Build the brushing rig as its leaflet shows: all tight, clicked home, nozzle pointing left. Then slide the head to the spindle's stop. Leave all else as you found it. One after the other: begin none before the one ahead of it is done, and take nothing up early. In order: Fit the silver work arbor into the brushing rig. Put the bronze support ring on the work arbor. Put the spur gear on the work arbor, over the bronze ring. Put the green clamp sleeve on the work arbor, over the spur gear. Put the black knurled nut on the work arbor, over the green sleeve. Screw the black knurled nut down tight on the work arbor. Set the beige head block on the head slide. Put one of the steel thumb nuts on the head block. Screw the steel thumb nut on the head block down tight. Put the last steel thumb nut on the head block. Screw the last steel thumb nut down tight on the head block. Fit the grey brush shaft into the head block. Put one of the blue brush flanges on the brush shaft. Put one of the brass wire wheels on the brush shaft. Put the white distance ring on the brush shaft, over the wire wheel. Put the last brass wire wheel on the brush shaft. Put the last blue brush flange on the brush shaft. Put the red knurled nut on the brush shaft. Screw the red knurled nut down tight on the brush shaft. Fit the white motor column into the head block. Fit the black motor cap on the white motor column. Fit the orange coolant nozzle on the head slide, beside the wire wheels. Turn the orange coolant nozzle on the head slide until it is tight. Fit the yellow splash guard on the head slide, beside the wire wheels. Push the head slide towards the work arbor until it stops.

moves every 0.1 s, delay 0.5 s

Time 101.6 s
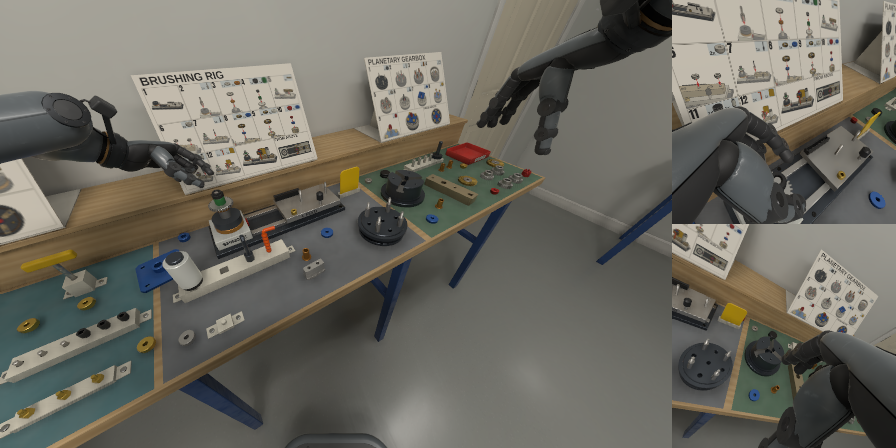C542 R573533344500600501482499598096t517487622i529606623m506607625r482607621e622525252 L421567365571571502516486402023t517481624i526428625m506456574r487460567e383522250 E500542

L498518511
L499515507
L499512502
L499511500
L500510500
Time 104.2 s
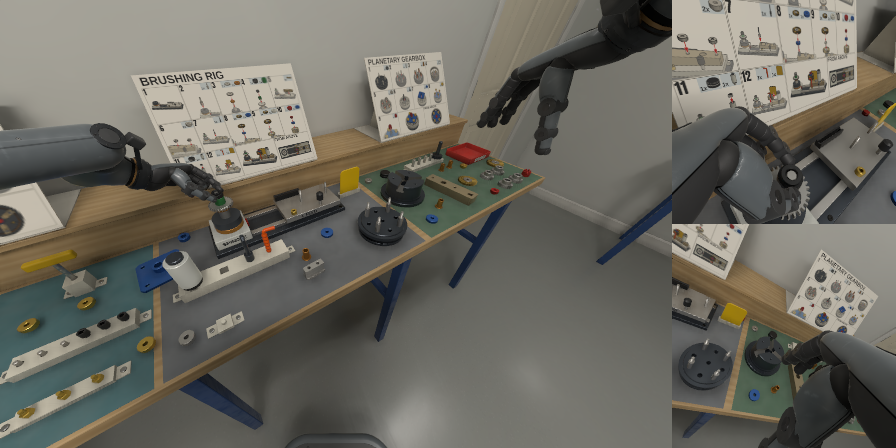C542 R573533344500600501482499598096t517487622i529606623m506607625r482607621e622525252 L420582370571571502516486402011t515473623i525435624m506456570r487459562e386522259 E500542

L500494500m500499498r500499499
hold
hold
hold
L500487499
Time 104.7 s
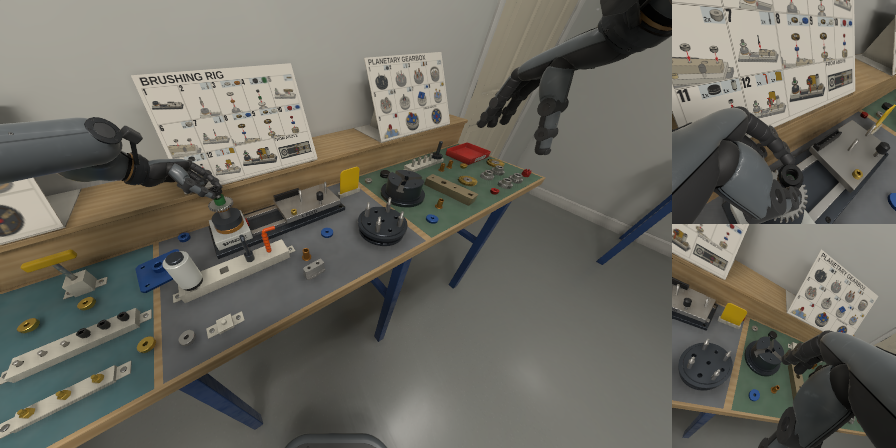C542 R573533344500600501482499598096t517487622i529606623m506607625r482607621e622525252 L420579370571571502516487402011t516473623i525435625m506456566r487459558e386522259 E500542

L500475499
L500471500
L500475500
L500484500
hold
hold
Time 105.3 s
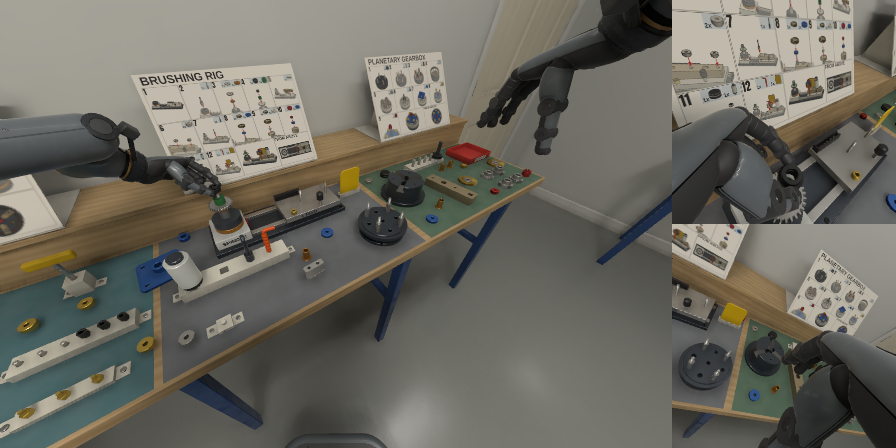C542 R573533344500600501482499598096t517487622i529606623m506607625r482607621e622525252 L420576370571571502516486402011t516472623i525435625m506455564r486458557e386521258 E500542

hold
hold
L499499499
L497498497500500501500
L493496495500500502500
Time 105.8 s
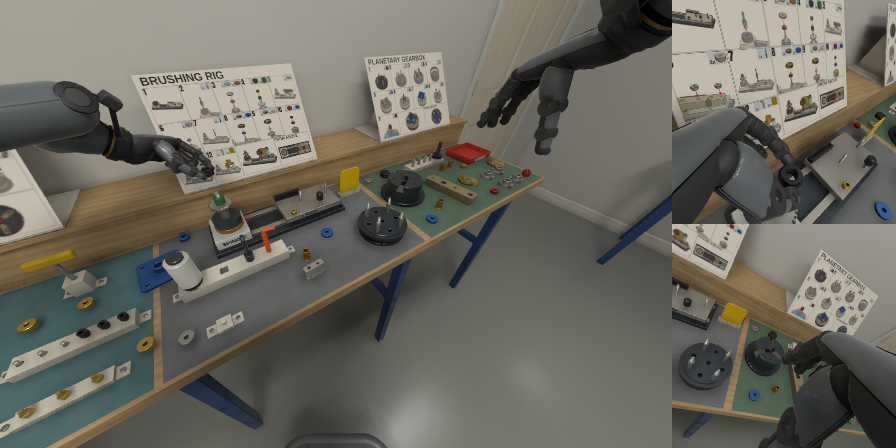C542 R573533344500600501482499598096t517487622i529606623m506607625r482607621e622525252 L420566370571571502516486402011t516472623i525435625m506455564r486458557e386520256 E500542

L489494493500501503500
L486492490500501505500e497498491
L483491488500501506500e497497489
L482492487500502506500e496500488
L481493486500502507500e494503487
L481494485500502508500e493505486
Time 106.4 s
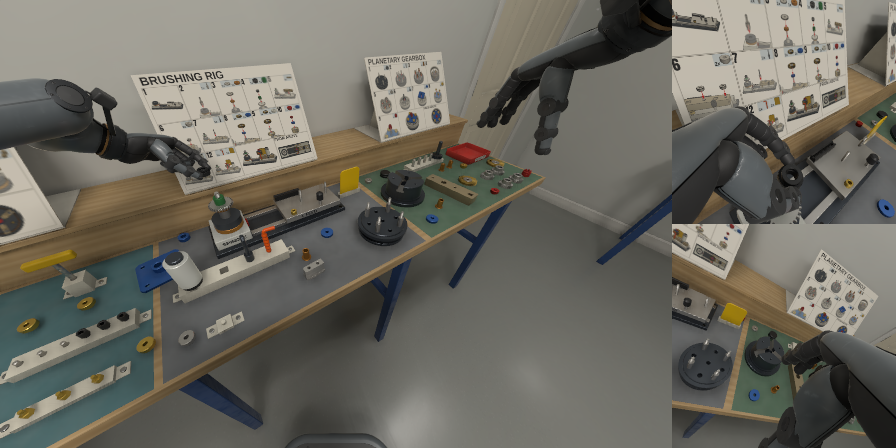C542 R573533344500600501482499598096t517487622i529606623m506607625r482607621e622525252 L418565369569572502516487402011t516472623i525435625m506455564r486458557e385520255 E500542

L482495484500503509500e493506487
L484497485500503510500e493508488
L486499486500503510500e493510489
L489501487500503510500t505486496m500500499e492514491
L492502489501504511500e492516494
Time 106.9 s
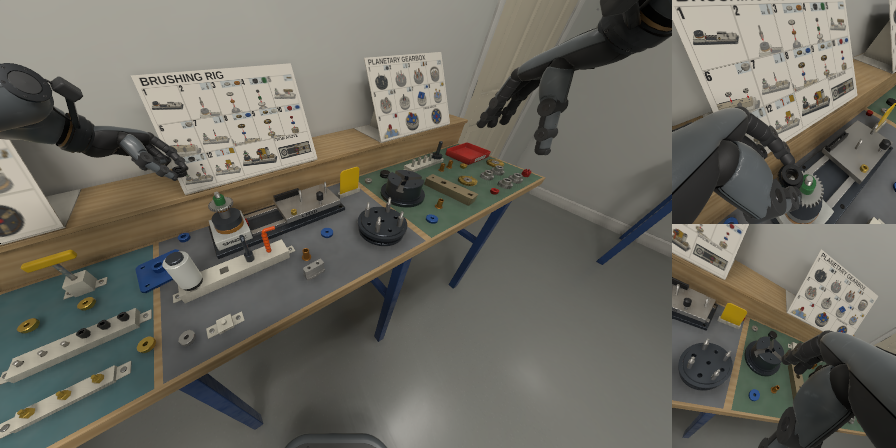C542 R573533344500600501482499598096t517487622i529606623m506607625r482607621e622525252 L408561362560580500515489402011t516472623i525435625m506455564r486458557e383520249 E500542

L496503492501505511500e493515497
L500503494501505511500e493518501
L506502497501506512500e493522505
L510504499501506512500e494522509
L514501501502507511500e495522511
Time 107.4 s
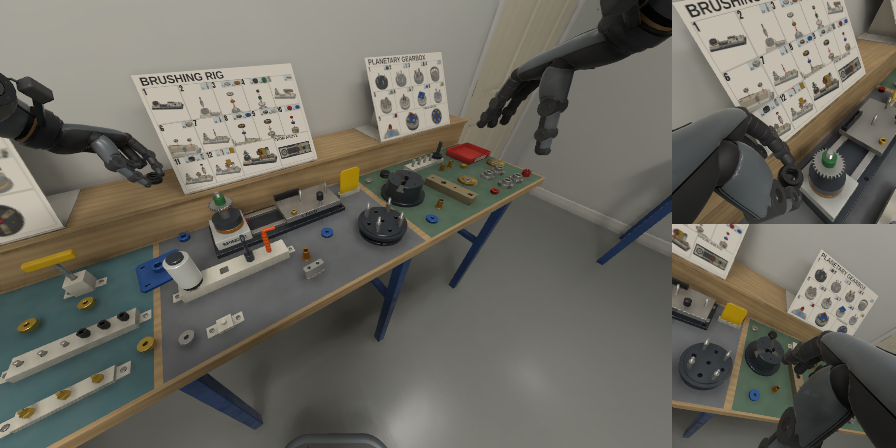C542 R573533344500600501482499598096t517487622i529606623m506607625r482607621e622525252 L401561355547588498512491401011t516472623i525435625m506455564r486458557e379526242 E500542

L517499502502507510500t502486496e497520514
L519498504502507509500e499516516
L521496505502507509500e501512519
L521495505502506508500e502511520
L521494505502506506500
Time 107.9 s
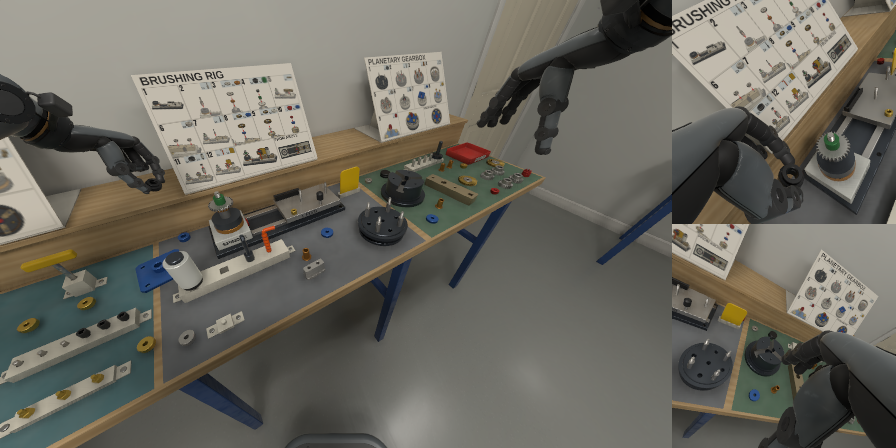C542 R573533344500600501482499598096t517487622i529606623m506607625r482607621e622525252 L402563353525597496502495400011t518472623i525434625m506455563r486458557e375537243 E500542

L519493504502505505500
L517493503502504505500
L514494502502504504500
L511495502501503503500
L507496501
